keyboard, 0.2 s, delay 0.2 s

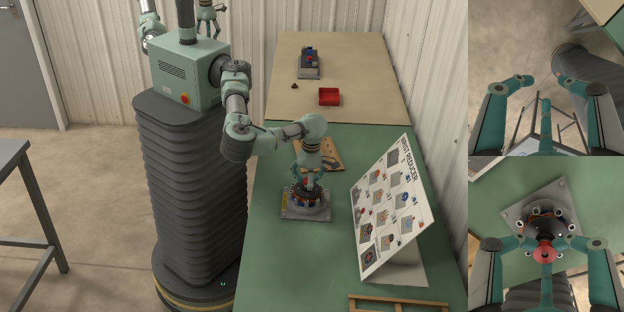R 221 1005 1209, 0 100 0, -90 0 -44, 29, tips 0 -22 131, 17 9 132, -22 14 132. L -144 769 1979, 0 100 0, 87 0 -50, 45, tips 0 31 147, 27 -15 147, -27 -15 147. Base. Camera 1965, -2 59 81, 100 4 0

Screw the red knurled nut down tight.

R> d1 f1 s3 x15 L> x1
